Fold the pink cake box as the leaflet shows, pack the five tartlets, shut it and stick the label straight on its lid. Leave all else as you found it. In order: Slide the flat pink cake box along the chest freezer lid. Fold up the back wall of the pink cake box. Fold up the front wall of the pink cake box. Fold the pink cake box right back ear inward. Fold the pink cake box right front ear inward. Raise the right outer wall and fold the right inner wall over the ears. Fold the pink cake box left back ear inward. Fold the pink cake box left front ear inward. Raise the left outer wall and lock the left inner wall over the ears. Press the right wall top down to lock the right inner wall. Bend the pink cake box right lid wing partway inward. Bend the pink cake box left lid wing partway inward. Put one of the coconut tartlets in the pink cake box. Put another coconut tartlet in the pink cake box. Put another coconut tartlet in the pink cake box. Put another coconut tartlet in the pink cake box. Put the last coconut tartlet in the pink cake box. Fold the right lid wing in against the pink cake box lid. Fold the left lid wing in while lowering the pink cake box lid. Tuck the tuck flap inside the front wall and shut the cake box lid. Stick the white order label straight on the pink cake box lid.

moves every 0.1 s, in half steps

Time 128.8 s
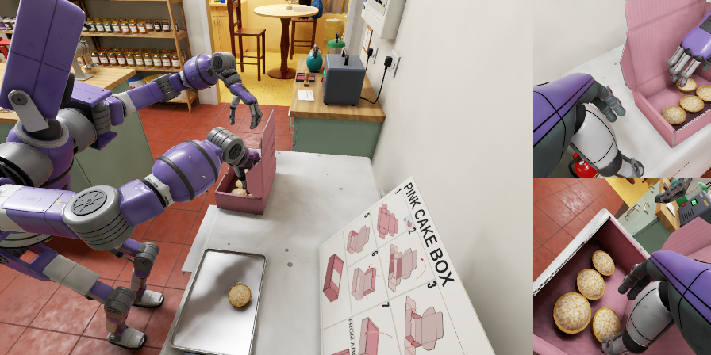C540 R488632407522597495521500598062t515508625i521585626m504585626r487585621e424592333 L478613466487594468408500539063t515493625i521414625m504414625r487414622e398598513

R430430473504512508500
R420456436505526516500
R421480409508534522500
R429496399510534523500e445494392
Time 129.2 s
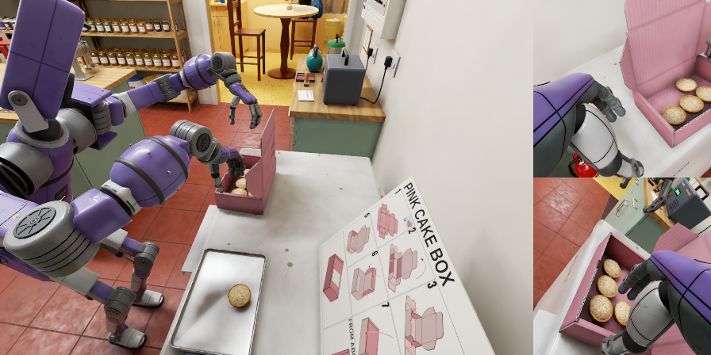C540 R473621396513599496535499593062t515508625i521585626m504585626r487585621e418585315 L478613466487594468408500539063t515493625i521414625m504414625r487414622e398598513

R447504388508528519500e437502396
R469506377505518514500e437510411 Le496496502
R501510374501502506500e447522431
R530510376497490498500e463520456
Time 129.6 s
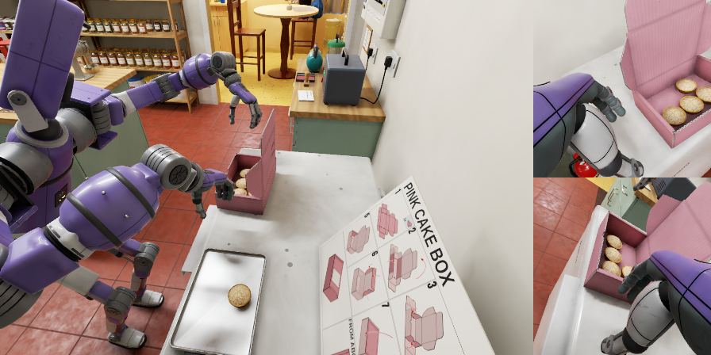C540 R465622372504600499547499588062t515508625i521585626m504585626r487585621e405587296 L478613466487594468408500539063t515493625i521414625m504414625r487414622e398598513

R546516379495484494500
R549512384495480491500
R549514381496480489500
R549512378494480488500
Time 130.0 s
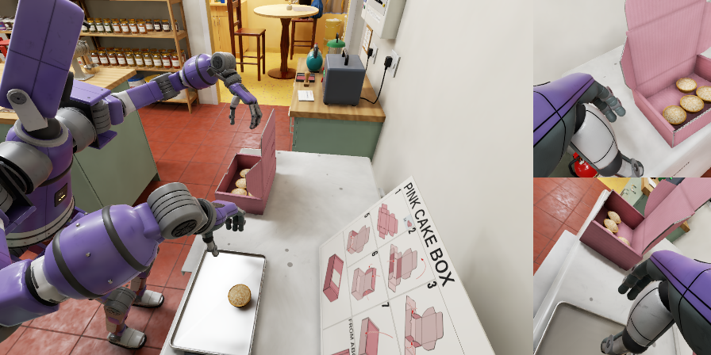C540 R477625343512599498534498594062t515508625i521585626m504585626r487585621e401592292 L478613466487594469408500539063t515493625i521414625m504414625r487414622e398597513

R548518383493482490500
R545526393495482491500e510506510
R533550422496486492500
R517564458496492495500
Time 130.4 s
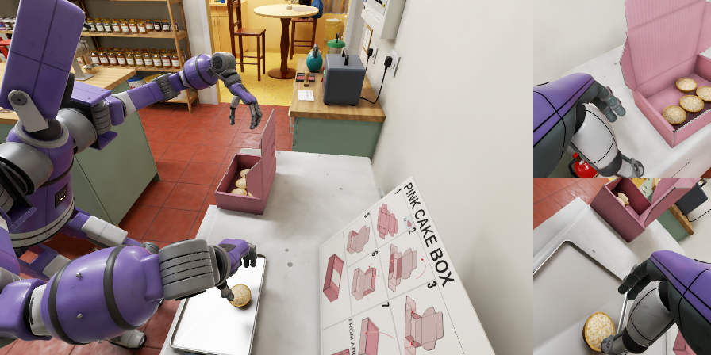C540 R485633324518598497523499597062t515508625i521585626m504585626r487585621e402595293 L478613466487594469408500539063t515493625i521414625m504414625r487414622e398598513

R506550482
R502518494
hold
hold
R499524502t500503500i500498500m500497500r500497500
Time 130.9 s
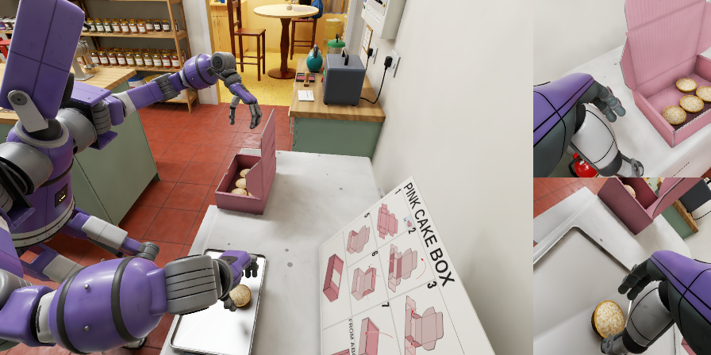C540 R485637322519598496522500598062t515508625i521585626m504585626r487585621e403598293 L478613466487594469408500539063t515493625i521414625m504414625r487414622e398598513

R498544499t500505500i500496500m500495500r500495500
R498536499i500496500m500495500r500495500
R500512500t500504500i500495500m500494500r500495500
Rt500503500i500495500m500494500r500495500
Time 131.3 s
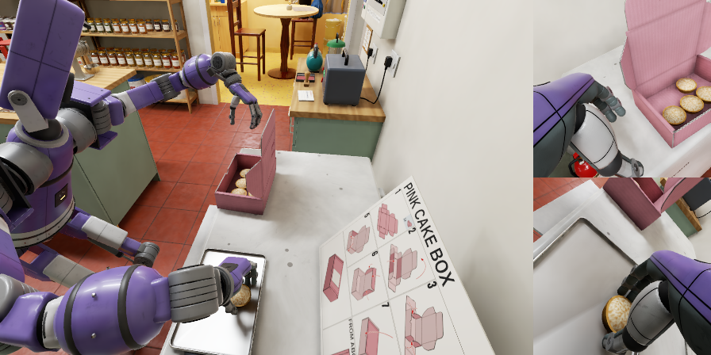C540 R485643322519598496522500598054t515513625i521582626m504581626r487581621e402601293 L478613466487594469408500539063t515493625i521414625m504414625r487414622e398598513

Rt500504500i500495500m500494500r500495500
Rt500504500i500495500m500494500r500495500
Rt500499500i500495500m500500499r500495500
Ri500494500r500495500
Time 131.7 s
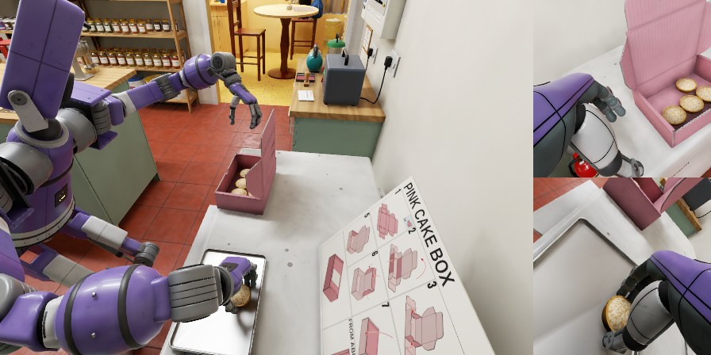C540 R485643322519598496522500598047t515514625i521577626m504576626r487574621e402601293 L478613466487594469408500539063t515493625i521414625m504414625r487414622e398598513

R501496498i500494500r500495500
R501466498i500494500r500495500
R499432504t500504499i500499499m500499500r500499500
R492410524502504501500t500508499i500499499e501454498
